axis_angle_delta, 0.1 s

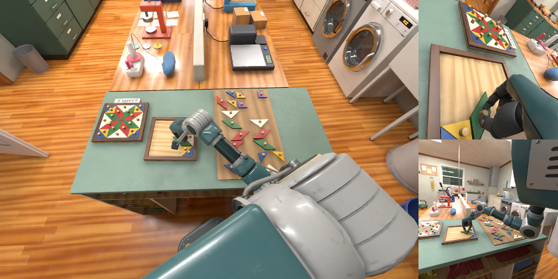R 493 -128 39, -1 0 -100, 94 35 -1, 1, tips 15 35 124, 16 58 125, 6 44 69, -10 41 61, -22 40 55. Base. Head -32 60. Camera 109 -38 694, 42 -26 -87, -52 -85 0

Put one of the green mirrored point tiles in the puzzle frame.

position: -0.3 -0.2 0.0; gripper: 0.0; thumb: 0.1 0.5 -0.1; index: 0.0 -0.5 -0.1; middle: 0.0 0.0 0.0; ring: 0.0 0.0 0.0; little: 0.0 0.0 0.0
base: 0.0 0.0 0.0
